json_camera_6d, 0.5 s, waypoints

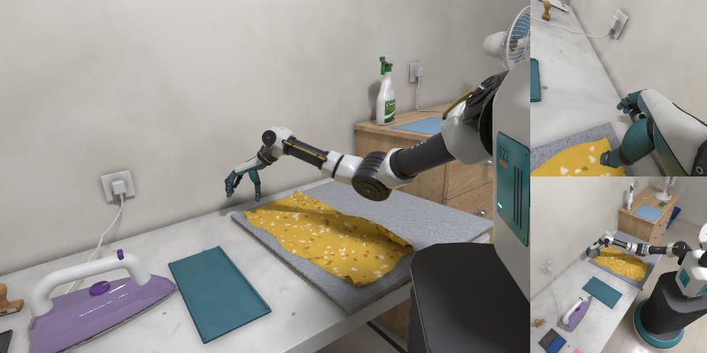R -72 61 1038, -10 96 26, -96 -16 23, 81, tips 15 -2 124, 21 94 126, 4 95 125, -12 95 122, -27 92 108. Camera 491, -9 -94 -33
{"arm": {"position": [-0.072, 0.061, 1.038], "rotation": [-0.261, 0.223, -0.939, -0.960, -0.161, 0.228], "gripper": 0.081, "thumb": [0.015, -0.002, 0.124], "index": [0.021, 0.094, 0.126], "middle": [0.004, 0.095, 0.125], "ring": [-0.012, 0.095, 0.122], "little": [-0.027, 0.092, 0.108]}}

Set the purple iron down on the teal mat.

{"arm": {"position": [-0.138, 0.044, 0.936], "rotation": [0.188, 0.358, -0.915, -0.982, 0.099, -0.163], "gripper": 0.063, "thumb": [0.015, 0.008, 0.124], "index": [0.021, 0.087, 0.126], "middle": [0.004, 0.087, 0.125], "ring": [-0.012, 0.086, 0.122], "little": [-0.027, 0.088, 0.109]}}
